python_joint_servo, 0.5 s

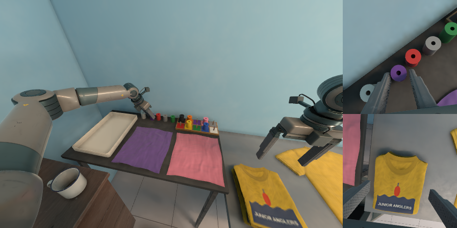R joints 104 64 -87 127 -75 98 -116, 457 -324 1009, 0 0 -100, 1 -100 0, 128. L joints 94 48 -102 88 -92 56 -169, 761 293 888, 38 -22 -90, -50 -87 0, 40. Torso joints 639. Base. Head 11 36. Camera 141 17 1381, 80 16 -58, 20 -98 0
right.servo_j([1.820, 1.115, -1.519, 2.219, -1.317, 1.718, -2.025])
right.gripper.move(0.128)
left.servo_j([1.645, 0.834, -1.778, 1.530, -1.602, 0.973, -2.943])
left.gripper.move(0.040)
torso.move(0.639)
base.move(0.000, 0.000, 0.000)
head.move(0.200, 0.621)

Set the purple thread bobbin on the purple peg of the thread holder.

left.servo_j([1.626, 0.820, -1.779, 1.511, -1.613, 0.956, -2.943])
